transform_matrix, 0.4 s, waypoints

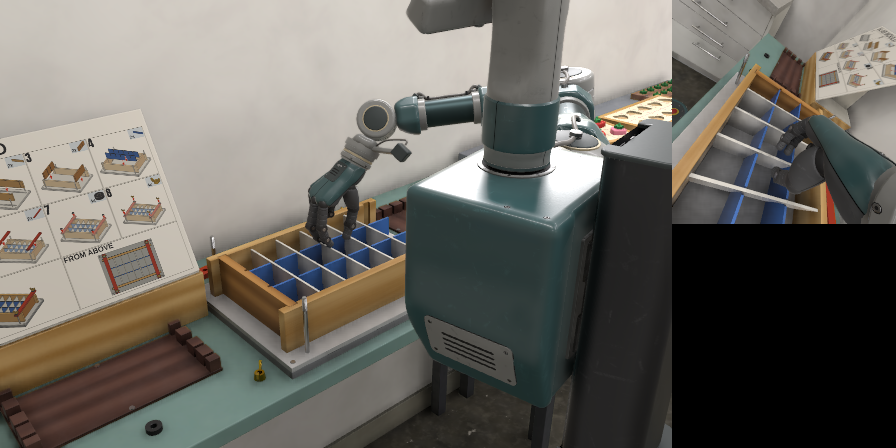R 492 -210 97, 0 -3 -100, 32 95 -3, 25, tips 15 27 124, 23 67 125, 6 67 125, -10 40 66, -22 39 60. Base. Camera -253 630 660, 60 -67 -43, -76 -65 -3
matrix: -0.947 0.320 -0.003 0.492 0.320 0.947 -0.028 -0.210 -0.006 -0.027 -1.000 0.097; gripper: 0.025; thumb: 0.015 0.027 0.124; index: 0.023 0.067 0.125; middle: 0.006 0.067 0.125; ring: -0.010 0.040 0.066; little: -0.022 0.039 0.060
base: 0.000 0.000 0.000

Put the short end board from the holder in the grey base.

matrix: -0.737 0.676 0.001 0.459 0.676 0.737 -0.015 -0.347 -0.011 -0.010 -1.000 0.115; thumb: 0.015 0.026 0.124; index: 0.023 0.066 0.125; ring: -0.010 0.040 0.067; little: -0.021 0.039 0.060
